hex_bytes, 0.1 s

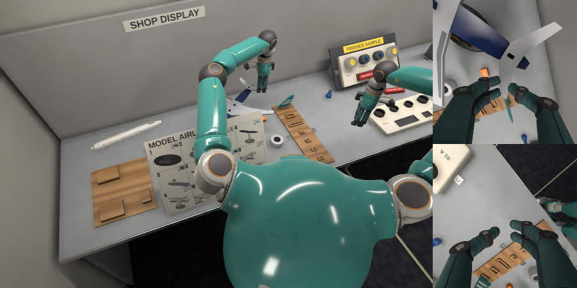R 541 795 713, -1 100 0, -35 0 -94, 17, tips 0 -17 145, 12 16 147, -12 17 146. L 175 783 906, 1 100 2, 9 -2 100, 10, tips 0 13 144, 12 -14 146, -12 -13 146. Base. Camera 930, -3 80 60, 100 3 0

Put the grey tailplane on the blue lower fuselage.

800800800800800800DD68008008008008008008008008008058008117E47E57F2FFF800800800800800800800800800800800800
